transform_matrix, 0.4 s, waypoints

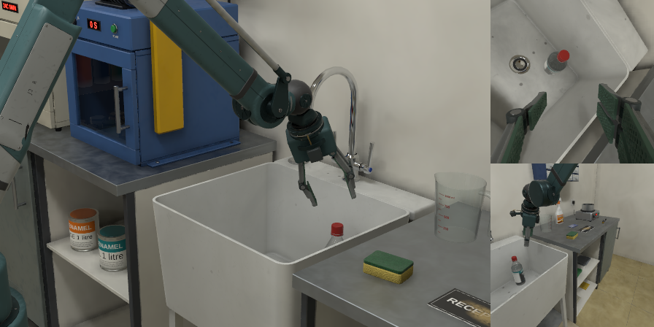R 756 612 395, 33 28 -90, 94 0 34, 90. Camera 654 -1242 1128, -6 94 -34, 100 7 0
matrix: -0.102 0.939 0.329 0.756 0.959 0.005 0.283 0.612 0.264 0.345 -0.901 0.395; gripper: 0.090

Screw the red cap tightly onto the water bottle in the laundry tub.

done
